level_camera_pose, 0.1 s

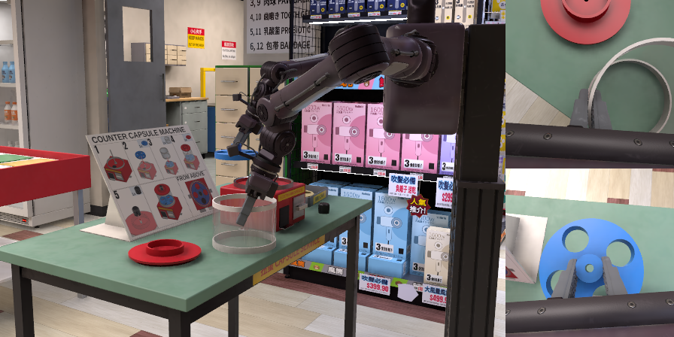R -54 237 1903, -48 86 18, 35 0 94, 31. L -24 334 1298, -40 92 0, 0 0 100, 4. Base. Camera 420, 0 16 99, 100 -1 0
R486559726452586518535500594031 L494584574460592500500500600004 B500500500

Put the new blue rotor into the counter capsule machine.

R489551715450586510520501598021 L494584574460592500500500600000
